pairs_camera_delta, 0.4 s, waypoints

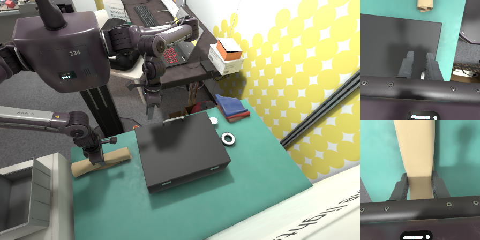R -367 185 831, -6 58 81, 37 77 -52, 40. L -134 -23 763, -19 79 59, -36 -61 70, 23. Base. Camera 848, 6 -58 -82

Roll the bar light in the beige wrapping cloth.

R: position x=-5 y=-1 z=+20 grip=-10 | L: position x=+0 y=+0 z=+0 | base forward=+0 left=+0 turn_left=+0.0
